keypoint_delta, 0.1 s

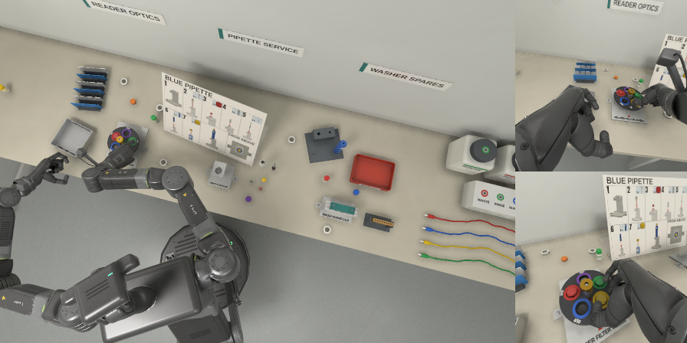R -552 1278 340, -29 82 48, 84 -1 54, 25, tips 17 19 107, 17 75 108, 6 44 69, -10 42 59, -22 40 54. L -720 1215 233, 67 74 8, 13 0 -99, 28, tips 16 -17 106, 16 -77 108, 6 -44 74, -10 -40 66, -21 -40 59. Base. Camera 1357, 0 98 18, 100 0 0

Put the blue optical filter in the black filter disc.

R503449500496500497504499502t500499500i500501500m500500505r500499506l501498505 L500500500500500495499500504t500500500i500501500m500500500r500500500l500500500 B500500500
